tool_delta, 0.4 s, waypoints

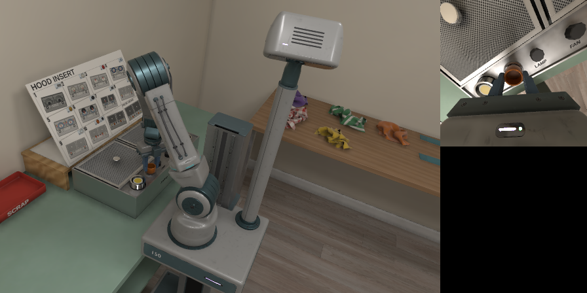R -143 851 1056, -1 100 0, 79 1 61, 39. Base. Camera 1834, 9 56 83, 99 -16 0

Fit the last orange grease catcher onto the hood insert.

R500499510499501501490 B500500501
